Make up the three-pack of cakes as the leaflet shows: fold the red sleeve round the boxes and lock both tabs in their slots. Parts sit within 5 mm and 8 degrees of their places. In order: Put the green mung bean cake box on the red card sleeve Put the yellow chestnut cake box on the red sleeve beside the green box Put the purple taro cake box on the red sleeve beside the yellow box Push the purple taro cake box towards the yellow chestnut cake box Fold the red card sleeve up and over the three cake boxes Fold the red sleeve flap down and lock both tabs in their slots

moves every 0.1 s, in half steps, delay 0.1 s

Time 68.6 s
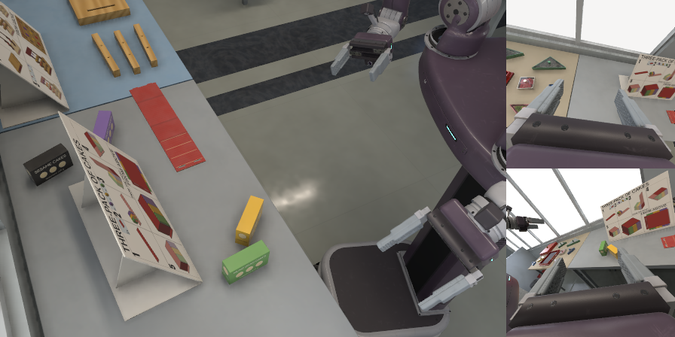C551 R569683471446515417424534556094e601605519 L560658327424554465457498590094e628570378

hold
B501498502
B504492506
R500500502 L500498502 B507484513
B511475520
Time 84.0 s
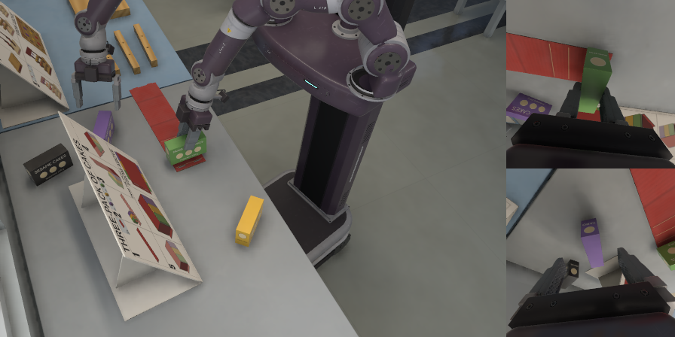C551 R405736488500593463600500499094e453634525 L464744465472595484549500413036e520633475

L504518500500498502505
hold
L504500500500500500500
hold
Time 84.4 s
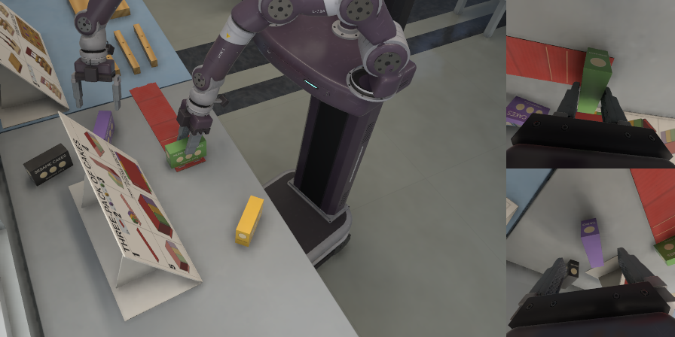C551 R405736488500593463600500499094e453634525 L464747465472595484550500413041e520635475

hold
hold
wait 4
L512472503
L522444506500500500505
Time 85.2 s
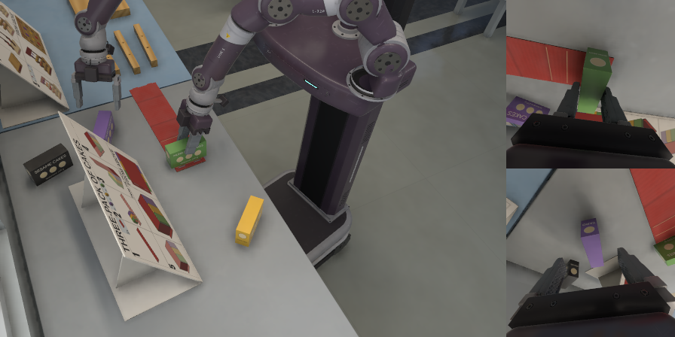C551 R405737488500593463600500499094e453634525 L464747465472595484550500413041e520633475

L534426499500496500500
L547426484500490500500
L560452453500480500500
L568482425500472498508
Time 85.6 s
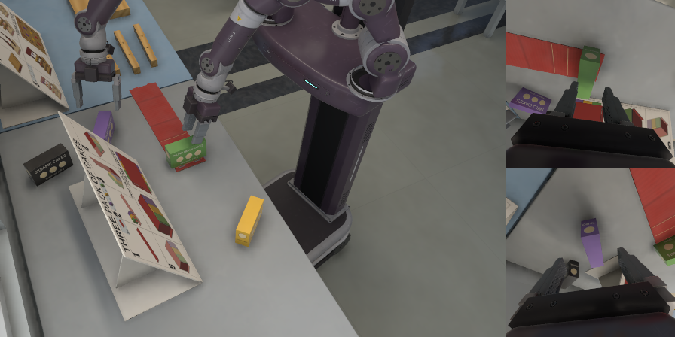C551 R405736488500593463600499499094e453634525 L471732463472594483554500416046e530621473

L571498412500468498500
L574502408500468498506
L574502410500466498500
L574500410500466500505
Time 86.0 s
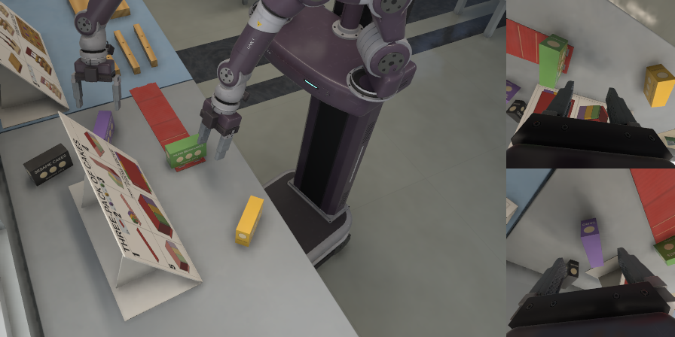C551 R405737488500593463600499499094e453635525 L484732447477595478569501428060e535619466

L574502410500468500500
L574504410498468498505e524500454
L572508410498466498500
L566516411500466498500
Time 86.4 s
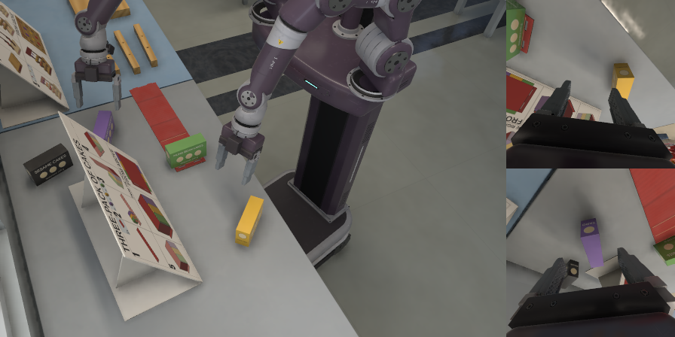C551 R405736488500593463600500499094e452634525 L500733426483595474586501449070e543619455

L552524426500472498500
L534528447498478500500
L518518473
L509506491498494500505
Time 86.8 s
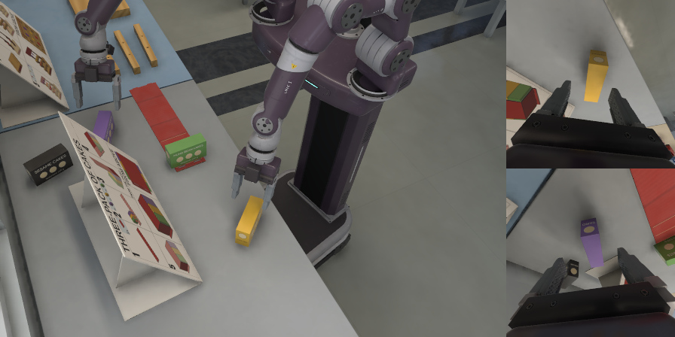C551 R405736488500593463600500499094e452634525 L509738412489595472594501465070e545623448

hold
L502498500
hold
hold
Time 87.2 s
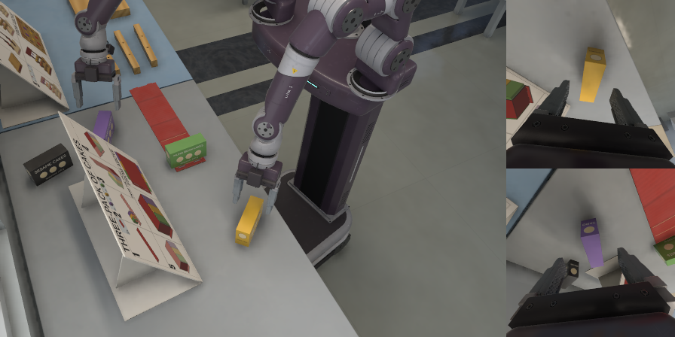C551 R405736488500593463600500499094e452634525 L510738411490595471594500467075e545624448

hold
L500518494500500500491
L499538488500498500477
L497544486
L497538488
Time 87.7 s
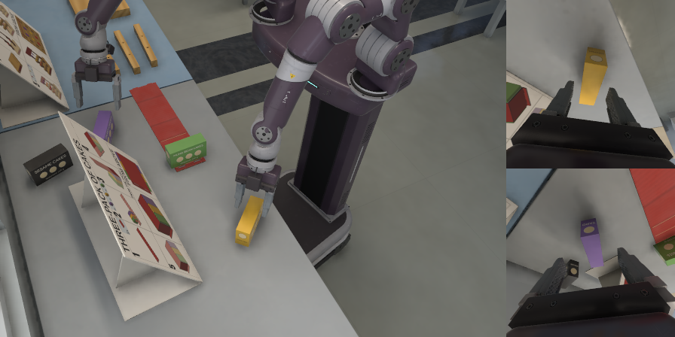C551 R405736488500593463600500499094e452634525 L509744410490595471595500468052e543630446

L500522494
hold
L502498500
L502498500500500500482
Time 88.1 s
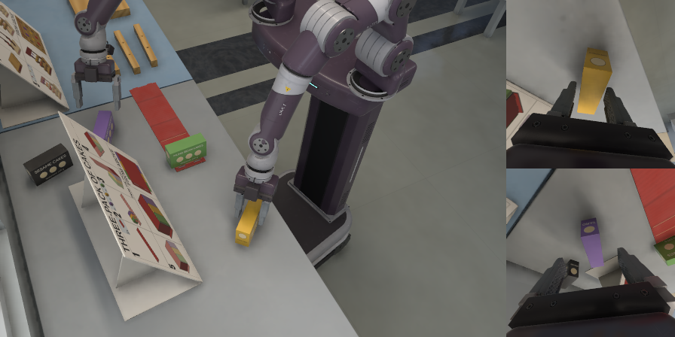C551 R405736488500593463600500499094e452634525 L509748408490595471595500468052e542632445

hold
hold
hold
L502496500
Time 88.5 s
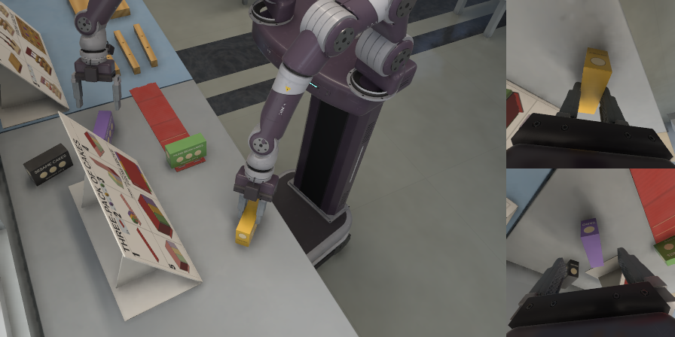C551 R405736488500593463600500499094e452634525 L509748408490595471595500468036e542632445

L502478500
L502460500
L502450500
L504452500
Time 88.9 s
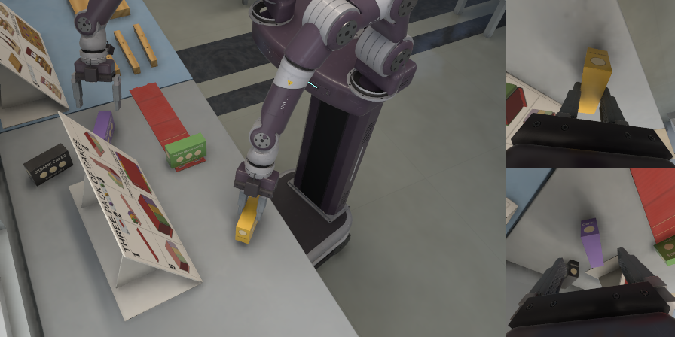C551 R405736488500593463600500499094e452634525 L509743408490595471595500468036e543629445

L502468500
hold
hold
L502498500
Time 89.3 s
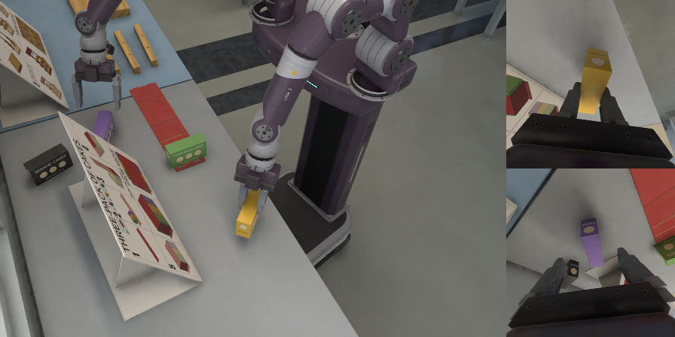C551 R405736488500593463600500499094e452634525 L509737408490595471595500468036e543623446

L500496504
L488488519500504500500
L473480538500510500500
L459470559500516500500
